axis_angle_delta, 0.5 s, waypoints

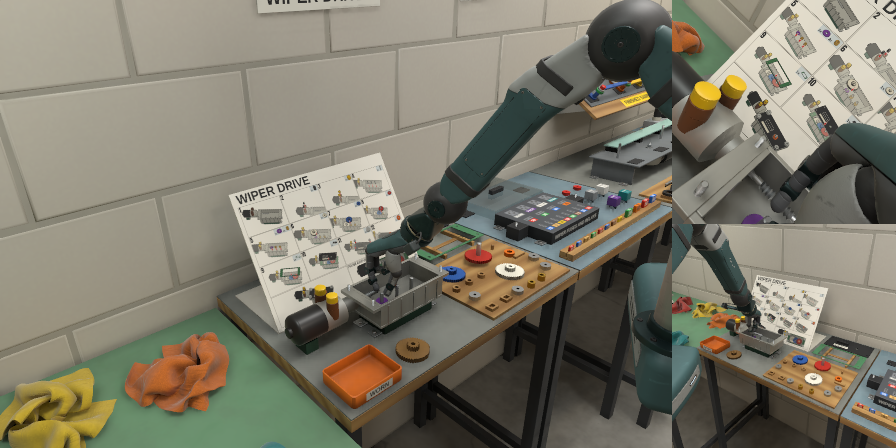R 161 619 935, -7 4 -100, 29 96 1, 4, tips 15 34 124, 16 61 125, 6 44 67. Base. Camera -648 315 1472, 82 40 -41, 43 -90 -4

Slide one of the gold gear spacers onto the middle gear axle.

position: 0.0 0.0 0.0; rotation: -0.01 -0.83 -0.56 0.1; gripper: 1.9; thumb: 0.0 -1.1 0.1; index: -0.1 1.0 0.1; middle: 0.0 -0.1 0.7
base: 0.0 0.0 0.0
